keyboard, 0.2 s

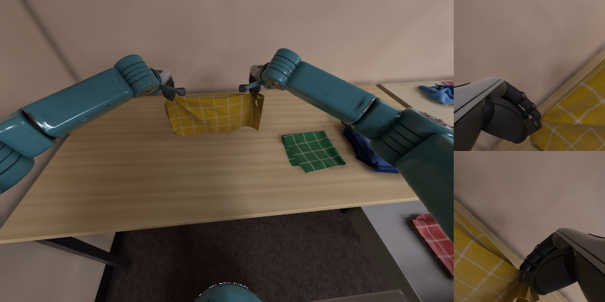R 94 321 561, -3 94 34, -9 -34 94, 0, tips 14 43 122, 20 57 126, 5 55 125. L -195 321 531, -3 94 34, 9 34 -93, 0, tips 18 -44 122, 24 -57 125, 5 -50 123. Base. Head -6 49. Camera 1329, 0 75 66, 100 0 0

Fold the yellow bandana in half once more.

R> f11 w5 i1 L> a1 f11 w5 i1
